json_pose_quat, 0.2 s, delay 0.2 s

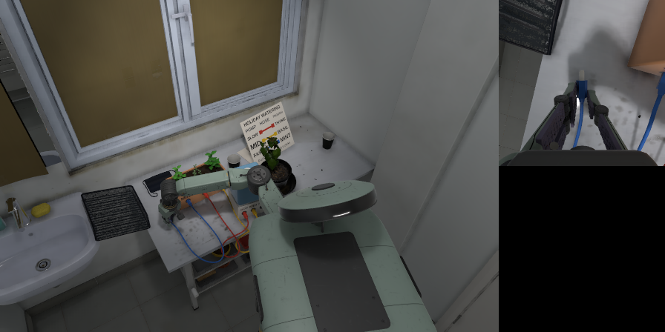R 635 485 61, 16 13 -98, 64 -77 0, 16. Base. Camera -438 283 1404, 71 -11 -70, -15 -99 0
{"arm": {"position": [0.635, 0.485, 0.061], "rotation": [0.036, -0.936, -0.337, -0.099], "gripper": 0.016}, "base": [0.000, 0.000, 0.000]}

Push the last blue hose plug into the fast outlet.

{"arm": {"position": [0.635, 0.485, 0.065], "gripper": 0.000}}
